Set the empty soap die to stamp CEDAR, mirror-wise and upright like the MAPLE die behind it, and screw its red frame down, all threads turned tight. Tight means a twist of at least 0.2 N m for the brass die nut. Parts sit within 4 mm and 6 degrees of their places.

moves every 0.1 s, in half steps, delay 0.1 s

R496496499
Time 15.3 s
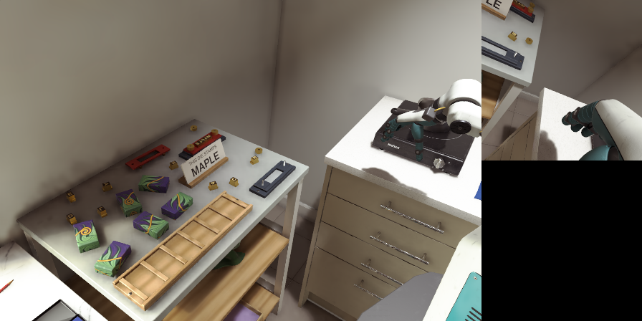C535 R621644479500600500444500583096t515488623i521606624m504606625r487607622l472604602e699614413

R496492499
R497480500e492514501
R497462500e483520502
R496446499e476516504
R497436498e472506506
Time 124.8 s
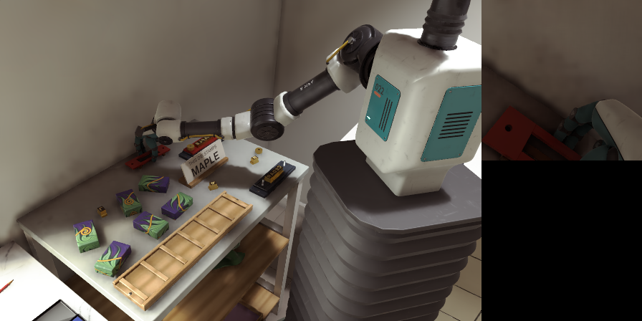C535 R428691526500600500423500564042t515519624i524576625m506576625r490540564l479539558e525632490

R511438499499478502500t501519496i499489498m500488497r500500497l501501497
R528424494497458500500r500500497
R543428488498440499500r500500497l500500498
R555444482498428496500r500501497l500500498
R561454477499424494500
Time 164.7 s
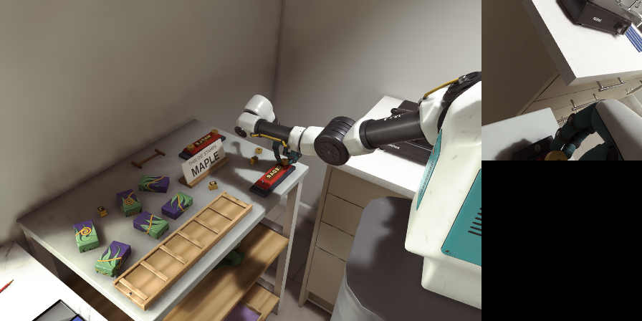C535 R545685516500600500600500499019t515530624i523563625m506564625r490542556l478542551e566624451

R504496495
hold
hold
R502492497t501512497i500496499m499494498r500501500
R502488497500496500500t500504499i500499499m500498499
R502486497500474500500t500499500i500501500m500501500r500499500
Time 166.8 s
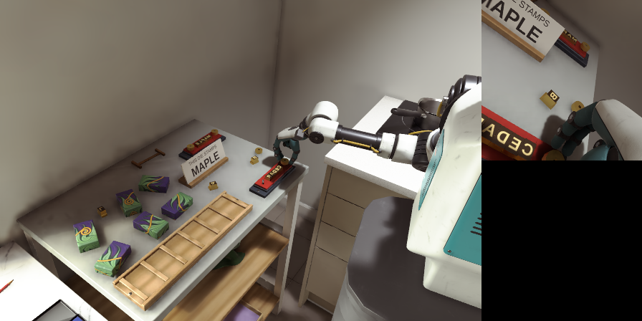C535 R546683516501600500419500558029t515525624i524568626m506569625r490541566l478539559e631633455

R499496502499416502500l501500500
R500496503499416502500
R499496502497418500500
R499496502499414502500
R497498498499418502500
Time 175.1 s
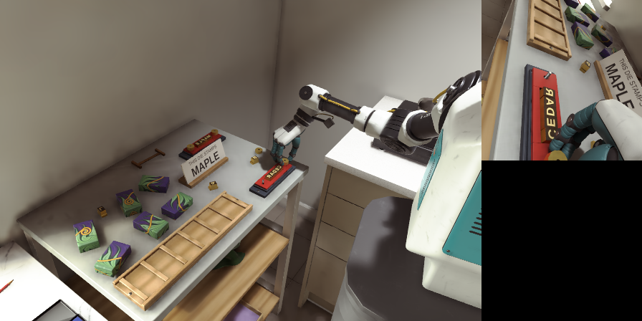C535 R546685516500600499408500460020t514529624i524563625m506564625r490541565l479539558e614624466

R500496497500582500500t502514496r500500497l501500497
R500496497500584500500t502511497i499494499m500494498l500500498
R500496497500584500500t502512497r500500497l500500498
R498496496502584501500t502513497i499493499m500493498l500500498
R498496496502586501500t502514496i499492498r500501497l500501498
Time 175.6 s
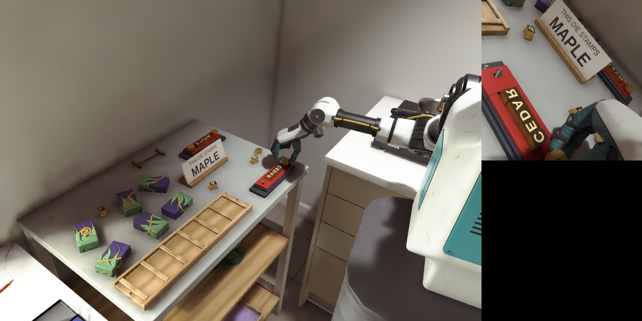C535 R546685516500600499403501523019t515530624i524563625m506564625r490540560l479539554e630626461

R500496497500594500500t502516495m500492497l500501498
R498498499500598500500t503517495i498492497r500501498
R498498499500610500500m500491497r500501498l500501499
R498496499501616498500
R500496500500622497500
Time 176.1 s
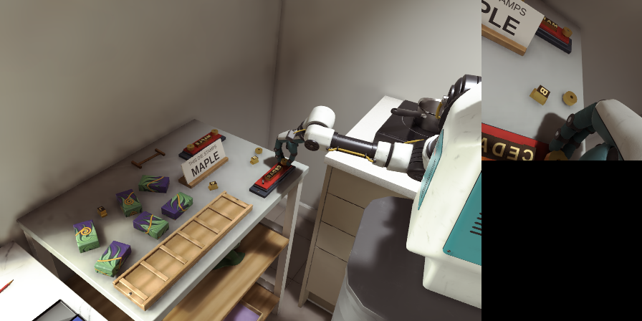C535 R545685516499600500446500584018t515530624i524563625m506564625r490541557l478541552e626639449

R500496500500622497500
R501496498498622499500m499492497r500501500l500501500
R500496497500622497500
R500496497500622497500
R500496497500622497500
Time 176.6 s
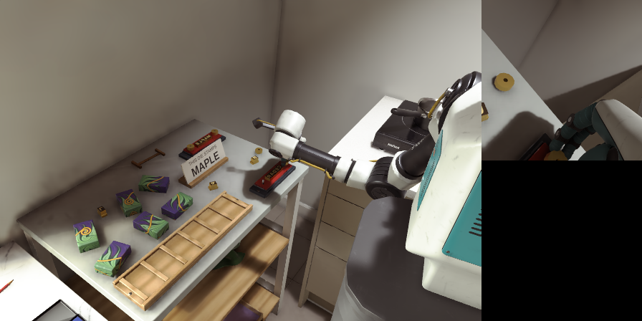C535 R545685516499600500541501591019t515529624i524563625m506563625r490543556l478542551e597645440

R501496498500618500500
R501496498500614500500
R502496497500600500500
R502496497501580498500
R502496497501552498500
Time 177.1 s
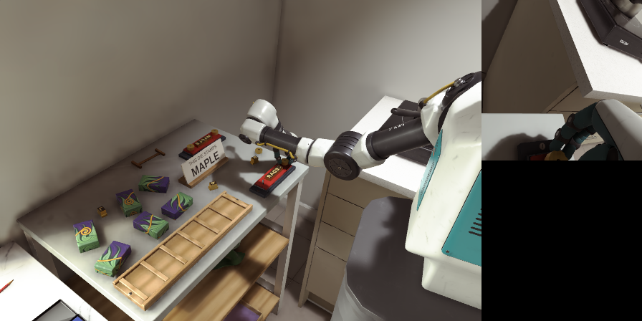C535 R545685516500600500598500521018t515530624i523563625m506564625r490543556l478542551e571630448

R501496496500526500500
hold
hold
hold
hold
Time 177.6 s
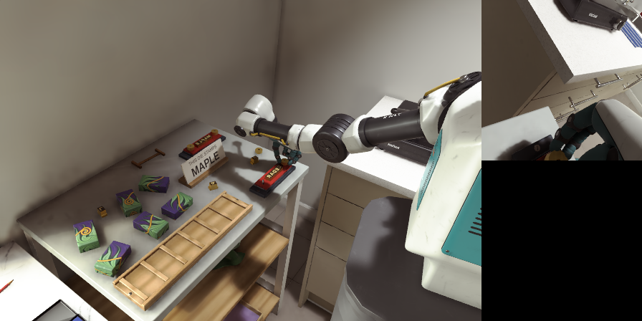C535 R545685516500600500600500498018t515530624i524563625m506564625r490543556l478542551e565622452

hold
R502496494
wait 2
R504492495t502515495i499493498m500493497
R504486495500496500500t501507498i500497499m500497499
R504484495500474500500t500499500i500501500m500501500
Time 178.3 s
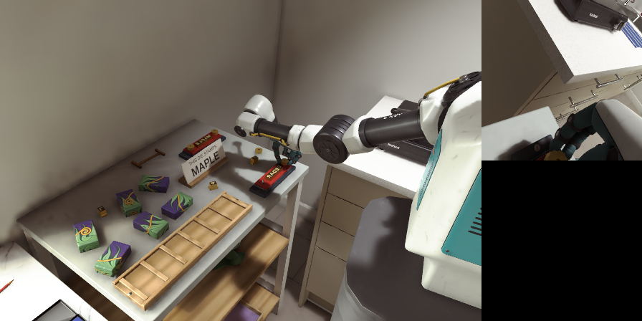C535 R545685516500600500600500498019t516530624i524563625m506563625r490543556l478542551e566623451

R502484497500444500500t499498500i500503500m500503500
R502486497502414501500t499496500i500504500m500504500
R502492497502394501500i500503500
R502496497502382501500m500502500r500499502l500499502
R501498498501378498500i500501500m500501500r500497503l500499503
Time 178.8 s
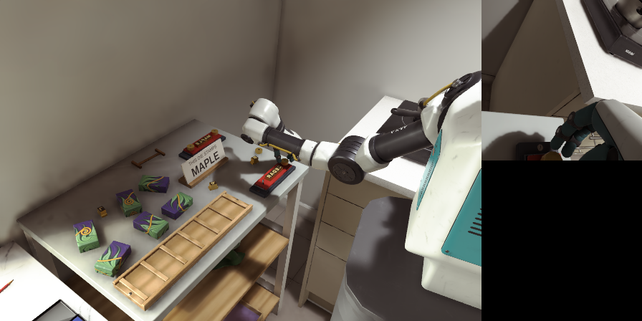C535 R545683516499600500589501545027t515525624i524567625m506567625r490543556l478542551e578636445

R501496498501376498500m500501500r500498506l501498505
R500496497500376500500i500501500r500499504l500499503
R500496497500376500500r500500503l500500503
R500496497500376503500r500500502l500500502
R500496497500376503500r500500502
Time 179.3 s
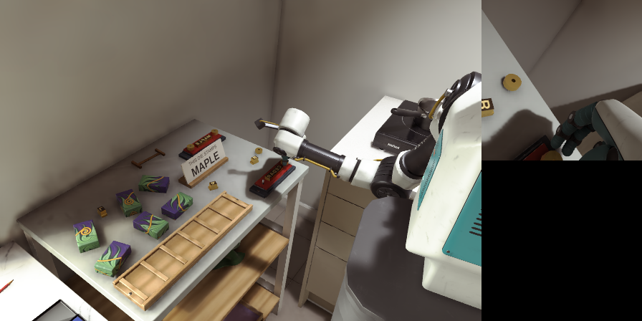C535 R546683516500600500509500600029t515525624i524569625m506569625r490540562l478540556e607645442

R500496497499378502500r500500502l501500501
R498496499499386502500r500500502l501500501
R500496500499396502500r500500502
R500496500499404502500l500499501
R502496501499410502500
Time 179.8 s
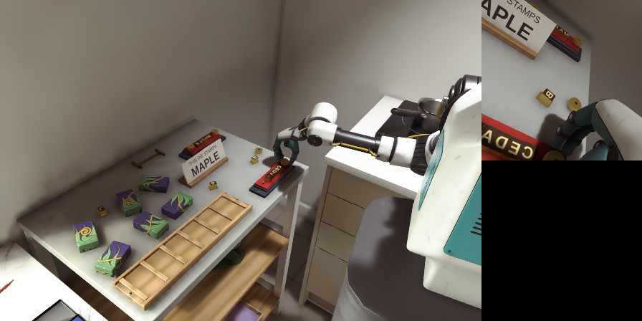C535 R546683516500600500424500565029t515525624i524569625m506569625r490540565l479540558e631633455

R499496502499416502500
R499496502499418502500
R499496502500416500500
R499496502500416500500
R498498499500418500500
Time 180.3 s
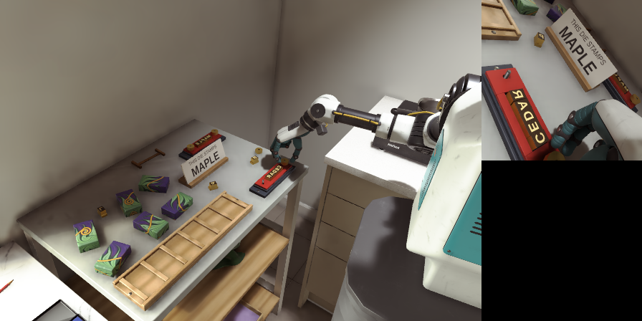C535 R546683516500600500400500500029t515525624i524569625m506569625r490540566l478539559e628624464

R497502498499424502500
R498502496500442500500
R498500496500466500500
hold
hold
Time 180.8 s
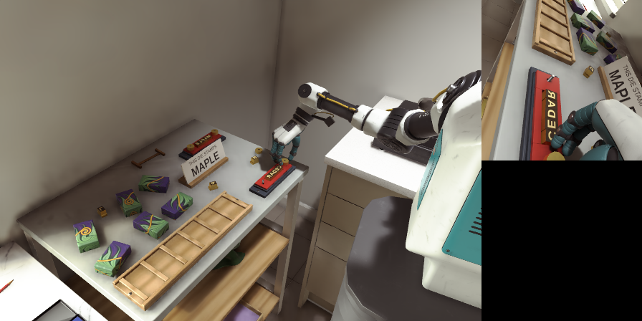C535 R545684516500600500414500449029t515525624i524568625m506569625r490540566l478539559e610624467

R502496497
hold
hold
hold
R501496498
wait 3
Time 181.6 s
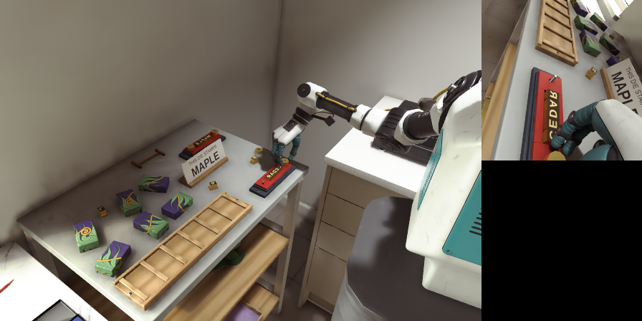C535 R546684516500600500414500448029t515524624i524569625m506569625r490540566l478539559e610624467

R500500497t500505500i500496500m500495500
R500502497500502500500
R500502497500508500500t500505500i500495500m500495500
R501500498500518500500t500500499i500498500m500499500
R502498497500540500500t500506498i499498499m500497498r500500499
R502498497500560500500t501513496i499496498m500495497r500500497l501500497
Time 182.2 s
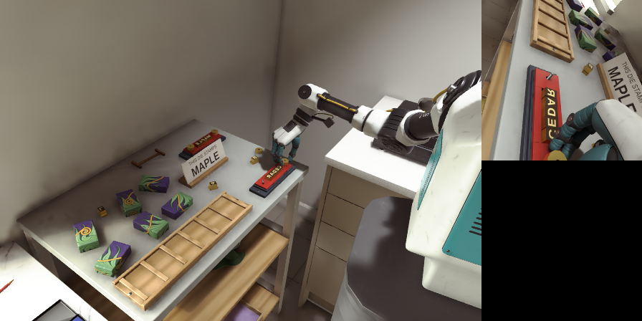C535 R545685516500600499411500455022t515528624i524564625m506564626r490540566l478539559e611624467

R502496497500576500500t502516496i499494498m500494497
R502496497500580500500t503515496i499493498m500493498r500500497
R500496497500584500500i499492498r500500497l501500498
R498496496500584500500l501501498
R498496496502584501500m500492497r500500497l500500498
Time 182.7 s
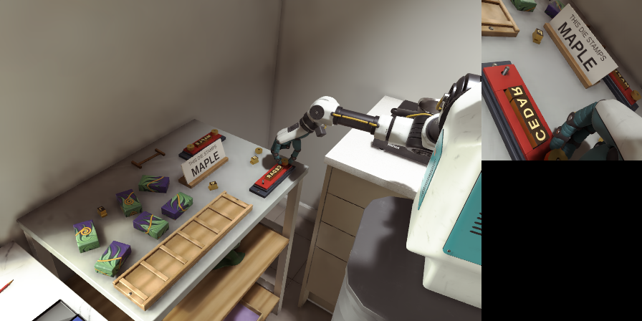C535 R546685516500600499401500515018t515531624i524565625m506564625r491540561l479539555e628625463

R498496496502586501500i498492498r500500497l500500498
R500496497500592500500
R500496497500598500500r499501498l500501498
R498496499500608500500
R498496499501616498500
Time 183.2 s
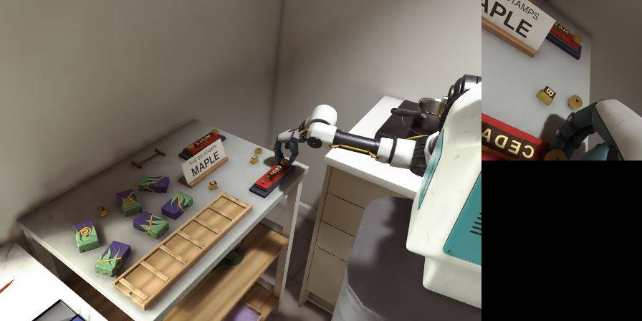C535 R546685516499600500437500577018t515531624i524565625m506564625r490540558l479540552e629635453

R498496499500622497500r500501499l500501499
R498496499500624497500
R498496499500624497500
R498496499500624497500m499494498r500501499l500501499
R500496497498622499500
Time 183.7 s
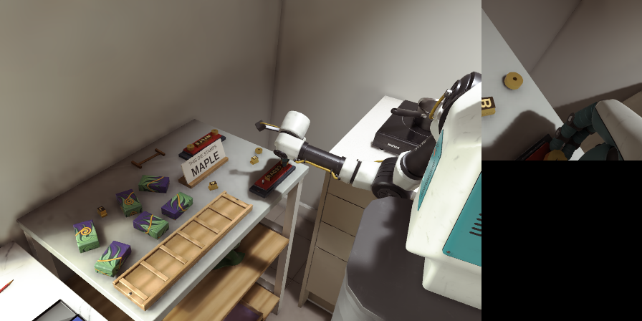C535 R546685516499600500529500596019t515530624i524564625m506563625r490541557l478541551e604646441

R501496498498622499500
R501496498498620499500
R501496498498618496500
R501494496497604498500
R501494496498586499500
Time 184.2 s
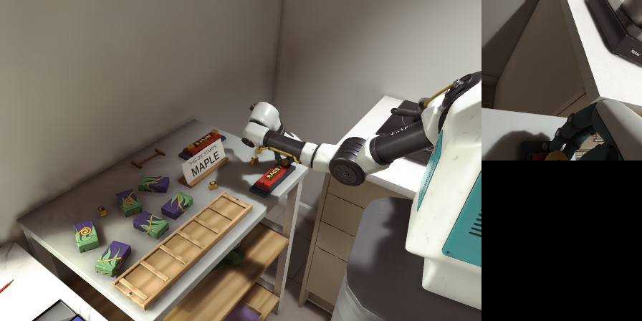C535 R545685516500600501595500531018t514530624i524563625m505563625r490542556l478542551e576635445

R501494496498558499500t505515496i499494498r500501500
hold
hold
hold
R502490497t503511497i499495498m500496498
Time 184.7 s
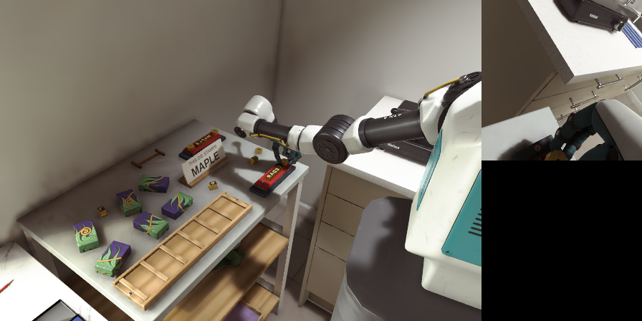C535 R545685516500600501600500498018t515530624i524564625m505563625r490543556l478542551e565622451

R502486497499496502500t500503499i500498499m500499499
R502482497499474502500t500499500i500501500m500501500
R502482497498446499500t500497500i500503500m500503500
R502486494498414499500t500497500i500504500m500503500
R501494493498394499500i500502500
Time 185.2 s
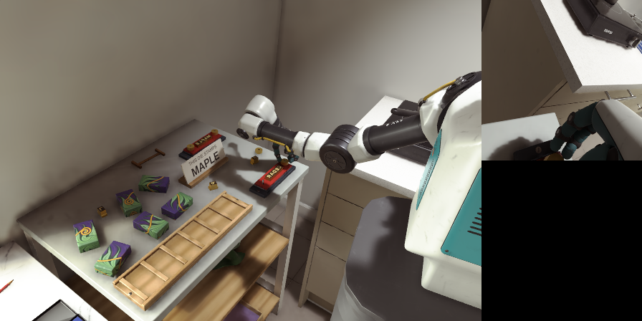C535 R546683517500600501598500520023t514528624i524566625m505566625r490543556l478542551e570628449

R502496494500382500500i500501500m500502500r500498504l500499501
R501496496500378500500t501499500m501502500r500499504l501498505
R501496498500376500500i500501500m501501500r500497504l500498504
R500496497500376500500r500499505l501498505
R500496497500376500500i500501501l500499504
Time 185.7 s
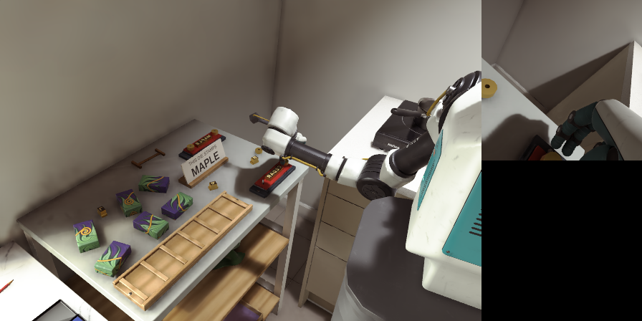C535 R546683516500600500539500592028t515526624i524568625m506569625r490540561l478540555e594644441

R500496497499376502500r500501503l501499504
R500496497499376502500r500500502l500500502
R498496499499376502500r500500502
R498496499499386502500l500500501
R500496500499394502500
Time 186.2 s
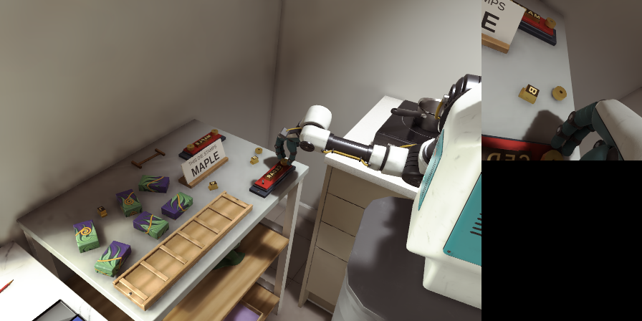C535 R546683516501600500443500582028t515526624i524569626m506569625r490540565l478539559e624639449

R498496499498404503500
R500496500499412502500
R499494502499416502500
R499496502499418502500
R499496502499416502500
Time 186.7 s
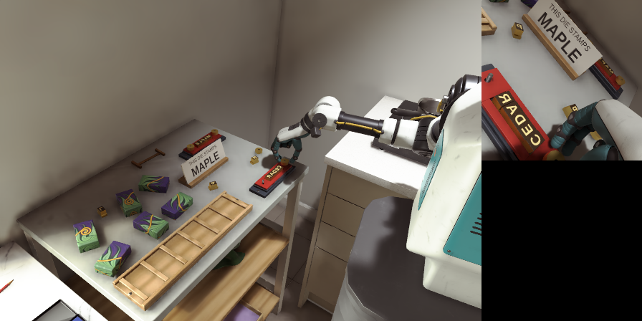C535 R546683516501600500402501520028t515526624i524569626m506569625r490540566l479539560e632626462

R498498499499412502500
R498498499500416500500
R497502498500422500500
R498502496500444500500
R498500496500470500500
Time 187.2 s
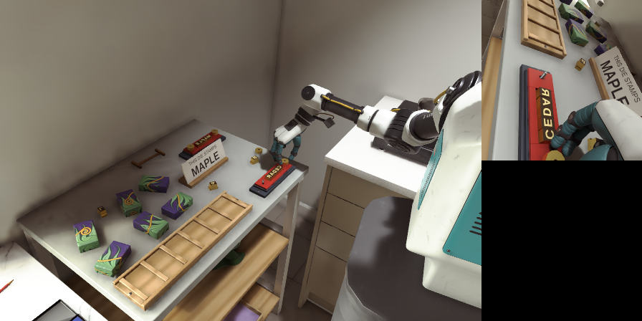C535 R546684516500600500410500455028t515526624i524569626m506569625r490540566l479539560e615624467

hold
R502496497i500501500
hold
R502496497500500500500t500504501i500495500m500495500
R501500498
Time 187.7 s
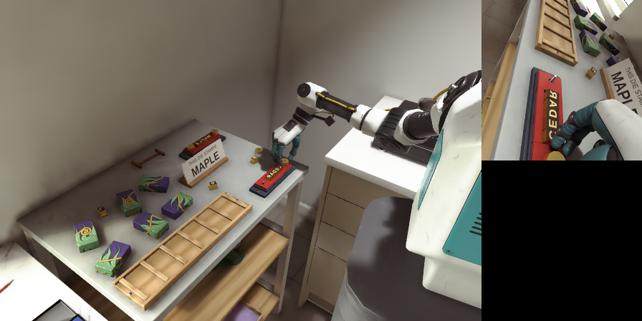C535 R546684516500600500414500448028t515526624i524568625m506568625r490540566l479539560e609624467

R500502497t500504500i500494500m500495500
R500502497500508500500t500503499i500498499m500499499
R500500497500520500500t500510497i499496498m500497498r500500498l500501498
R502498497501540498500t501517495i499494498m500495498r500500497l501500497
R501498498501560498500t502518495i499493498m500494498l501501497
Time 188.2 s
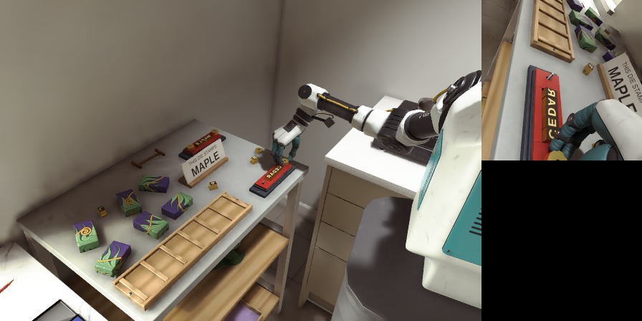C535 R546685516500600499411500455020t514529624i524563625m506564624r490540565l478539559e611624467

R501498498500574500500i499492498m500493498r500500497l501501497
R500498497500582500500r500500497
R500498497502584501500l500500498
R500498497502584501500t503516495m499492497r500500497l500500498
R500498497502584501500
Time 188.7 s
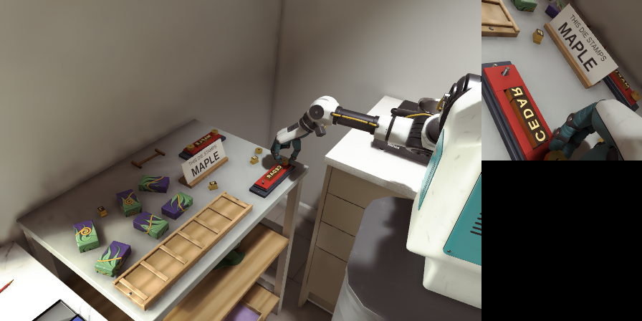C535 R546685516500600499401500515019t514530624i524564625m507564625r491540561l479540555e628625463

R500498497500586500500r500501497l500501498
R500498497500592500500
R498498499500598500500
R498498499500608500500i498491497r499501499l500501498
R498498499501616498500
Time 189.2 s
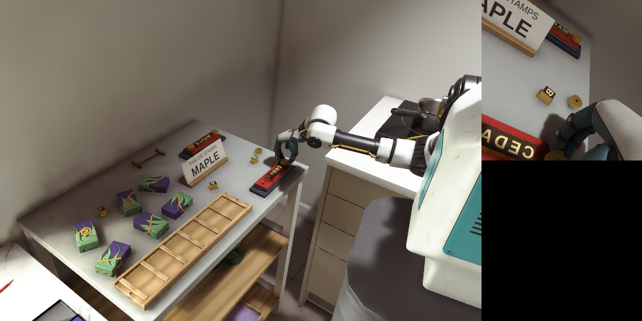C535 R546685516499600499437500578019t515530624i524564625m506564625r491541557l479541552e629635453

R498498499501620498500
R498498499500622497500t503516495r500501499
R500498500500622497500
R500496500500624497500
R501496498500624497500
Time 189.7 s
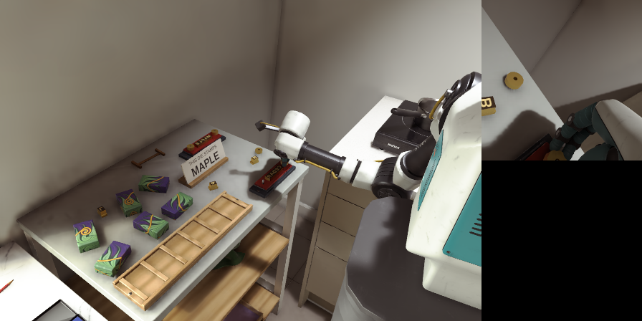C535 R546685516499600500529500596018t516530624i524563625m506563624r490542556l478542551e604646441

R501496498498622499500m500495498
R501496498500620500500
R501496498501616498500t502515495i499493498m500496498
R501496498500602497500t502517495i499492498m500495498
R501496498498584499500
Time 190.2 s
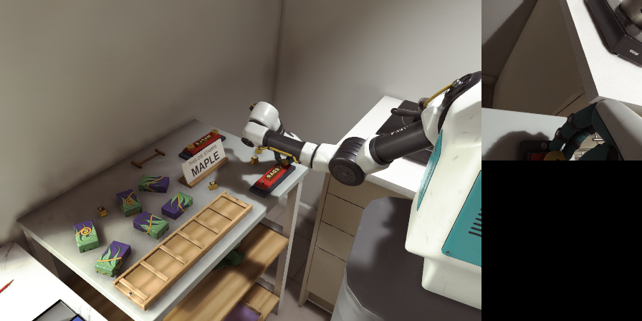C535 R545685516500600501595500530019t515529624i524563625m506563624r490543556l478542551e576635445

R502496497499556502500m500494498
R502496497500528500500
hold
hold
hold
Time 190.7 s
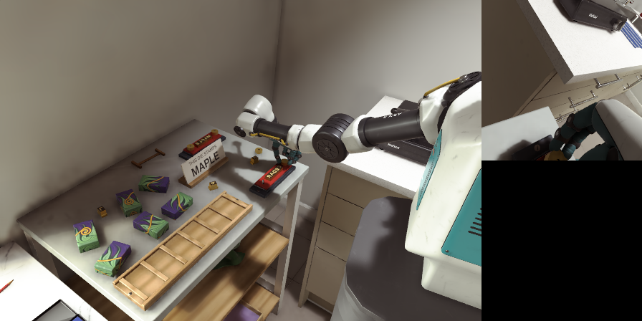C535 R545685516501600500600499498019t514530624i524563625m506564625r490543556l478542551e565622451

R502492497t503512497i499494498m500495498
R502488497500496500500t501503499i500498499m500499499
R502484497500474500500t500499500i500501500m500501500
R502484497502446501500t500497500i500503500m500503500
R502488497500414503500t500497500i500504500m500504500
R502494494500392500500m500503500r500499501l500499501
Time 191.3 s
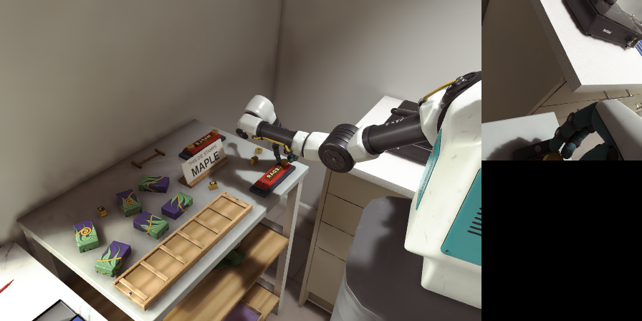C535 R545683517500600501598500520024t514527624i524565625m507566625r490543556l478542551e570628449

R501496496500382500500i500502500r500497503
R501496496500376500500t501499500i499502500r500498506l500499504
R501496498500376500500l501497505
R501496498502374501500m500501500l501499506
R501496498502374501500r500500502
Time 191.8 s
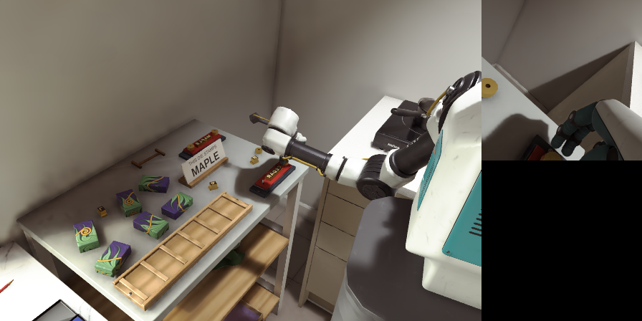C535 R546683516500600500538500592029t515525624i523569625m507568625r490540562l479539555e594644441

R501496498502374501500r500500502l500501503
R500496497500374500500r500500502l500500502
R498496499499376502500r500500502
R498496499499386502500r500500502
R498496499499398502500
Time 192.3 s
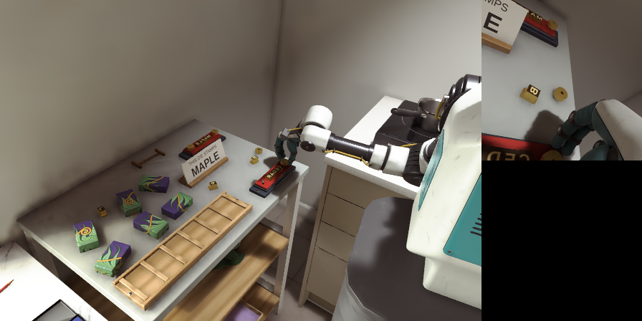C535 R546683516501600500441500581029t515525624i523569625m507569625r490540565l479539559e625639449

R498496499499406502500
R499496502499412502500
R499496502497416500500
R499496502497418500500
R499494502499414502500
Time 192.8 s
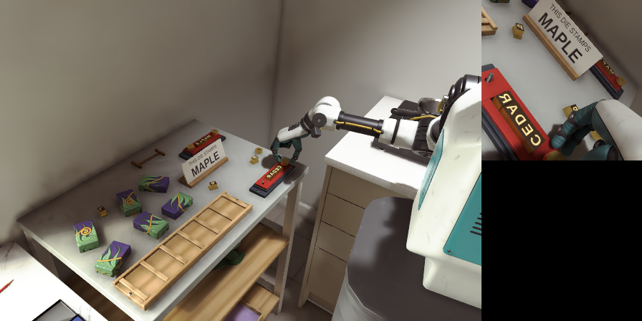C535 R546683516501600500402501519029t515525624i523569625m507569625r490540566l479539560e632626462

R500494500499412502500
R498496499500410500500
R498498499500408500500
R498498499500408500500
R500498497500416500500
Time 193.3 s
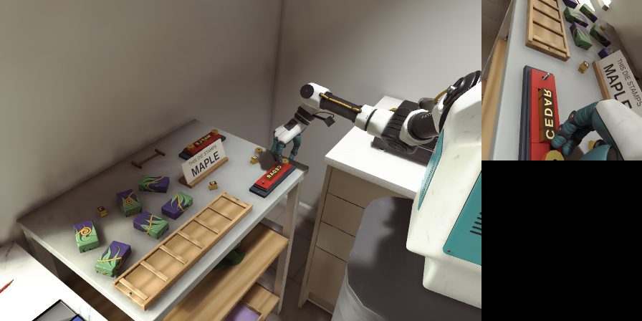C535 R546683517500600500414500450029t515525624i523569625m507569625r490540566l479539560e613624467

R499502494500430500500
R501502493501448498500
R501500493501470498500
hold
hold
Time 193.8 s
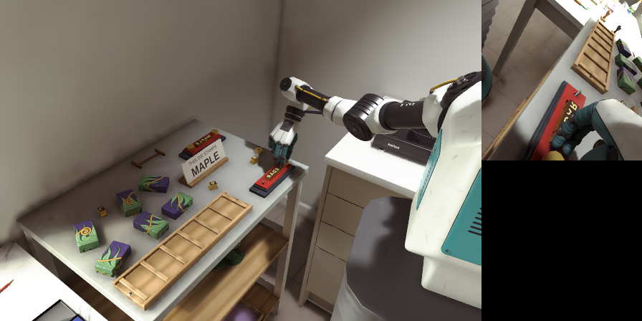C535 R545684516500600499444499417029t515525624i523569625m507569625r490540566l479539560e588616469

hold
hold
hold
R502494494
hold
R503494492
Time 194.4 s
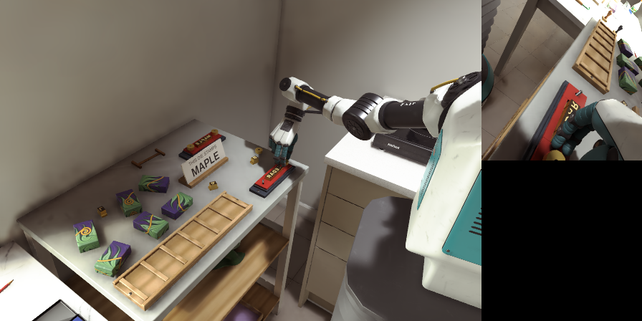C535 R545684516500600500444500417029t515525624i523569625m507569625r490540566l479539560e587616469

hold
hold
hold
R501498496t500503500i500498500m500497500
R501500496t500511500i500489500m500489500
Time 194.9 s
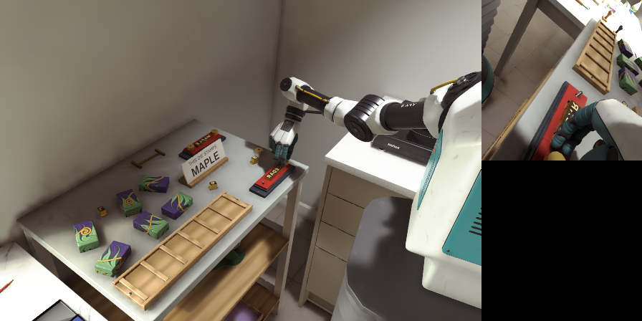C535 R545684516501600500444500417029t515525624i523569625m507569625r490540566l479539560e588617469

R501500496500504500500t500511500
R502498494500510500500t500503500i500499500m500501500
R504500495500530500500t502517494i499496497m499496497r500500498l500500498
R504500495500548500500t504531486i498489494m499489493r500500497
R504498495500560500500t506537482i497484494m499484492r500500497l501500497
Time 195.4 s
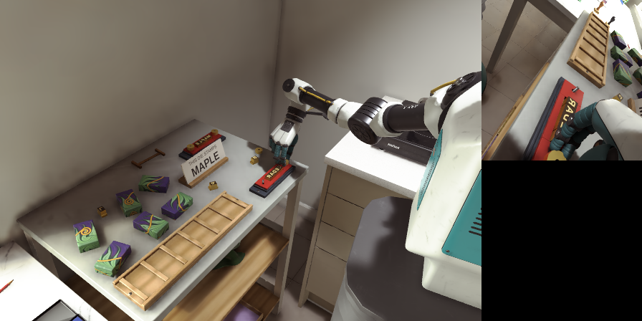C535 R546685517501600500435500424018t514530624i524564625m506563625r490540565l478539559e591618469

R501496493502564501500t506534483i497483494r500500497
R501496493500566503500t507535483i497481493m499482492r500500497l501501498
R501496493499566502500r500500497l501500498
R499496494499566502500t508535483r500500497l500500498
R499496494500564500500
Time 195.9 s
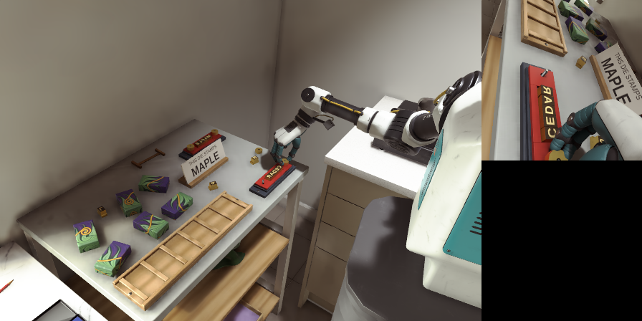C535 R546685516500600499406500466016t511532623i523563624m506563624r490540560l479540555e615625466

R499496494500566500500t510536483r500501497l500500498
R499496494500566500500
R498496496502564501500
R500496497502564501500t513536482r499501499l500501499
R500496497502562501500
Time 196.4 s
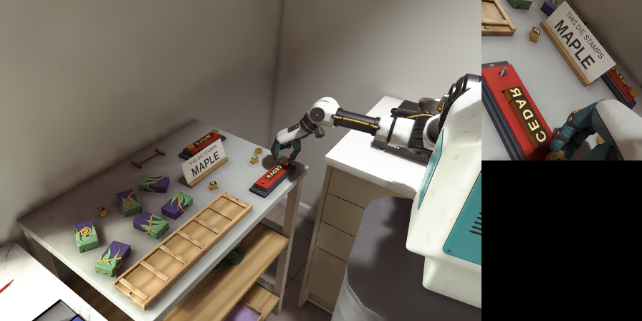C535 R546685516500600499402500517016t509532623i524562624m506564625r490541557l479540553e629626463

R500496497500554500500
R500496497500542500500t514536483m499481491r500502499l500501499
R500496497500530500500
R500496497500522500500t516536482
R500496497500518500500
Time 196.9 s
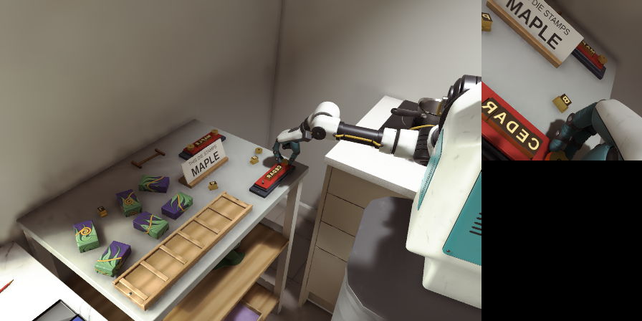C535 R546685516499600500414500550016t509532623i524562624m504564625r490543556l478542551e632630457

R500494497500516500500
R498494496500514500500t517535483i496481493
R498494496500514500500
R498494496500516500500
R498494496500516500500i496480492
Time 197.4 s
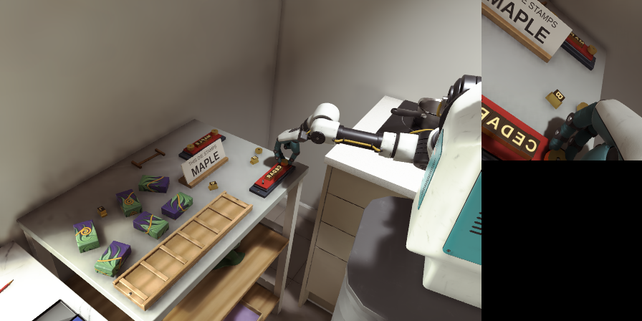C535 R546685516499600499420500560014t509533623i525563625m503562624r490543556l478542551e632632455

R500496497500496500500t518535482i496479491
hold
hold
Rt517535482i494478491
hold
R500496497500500500500
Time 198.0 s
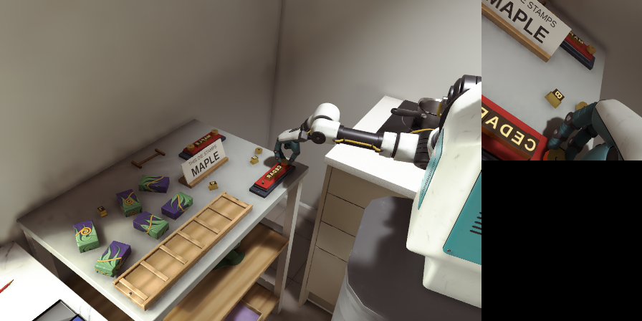C535 R546685516499600499420500559013t511534623i526563625m503560624r490543556l478542551e632632455

hold
Rt518535482i494477490m502485492
hold
Rt514527489i497481493m501488495
Rt504510497i501491497m500496498
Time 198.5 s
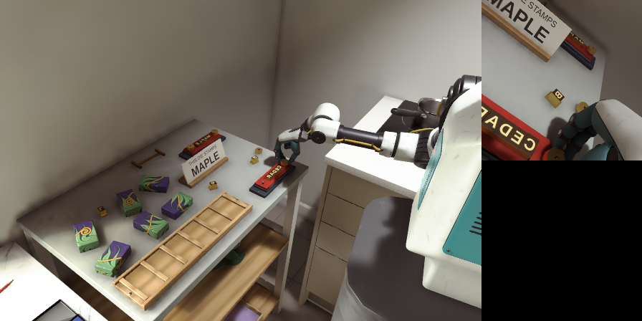C535 R546685517499600500419499559015t513533623i520567625m505560624r490543556l478542551e632632456

Rt496499500i503498500m499504501
Rt496497499i501500499m499507501
Rt498495499i502502499m499508501
Rt502491500i501504499m500510501r500498504l501498502
Rt503493501i500504500m501510501r500499504l501498505
